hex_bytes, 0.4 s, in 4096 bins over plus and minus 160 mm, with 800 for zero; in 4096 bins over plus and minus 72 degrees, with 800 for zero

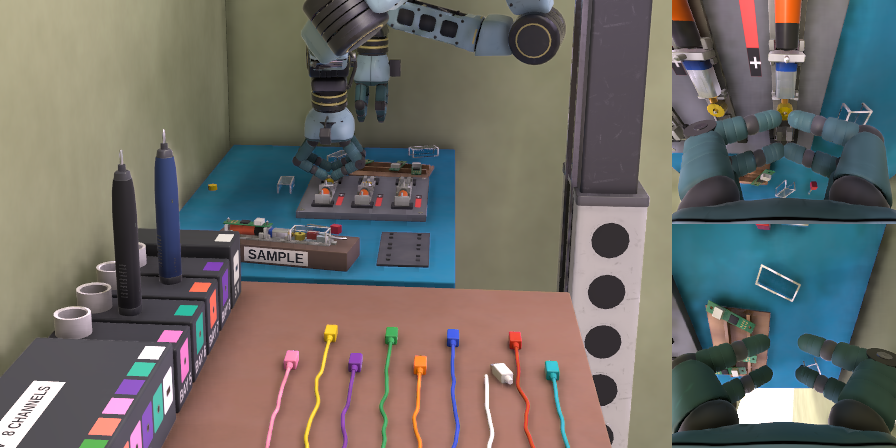R 67 452 2080, 0 100 -1, 10 1 100, 23, tips 19 -20 109, 19 20 109, -19 19 109, -19 -19 109. L -10 504 1867, 1 99 16, -100 0 9, 4, tips 18 11 109, 19 -10 109, -19 -6 108, -19 7 108. Base. Camera 526, 0 30 95, 100 0 0

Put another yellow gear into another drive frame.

800800800800800800CA28008008008008008008008008008008008007FC7FF810800800800FFF800800800800800800800800800800800800800800800
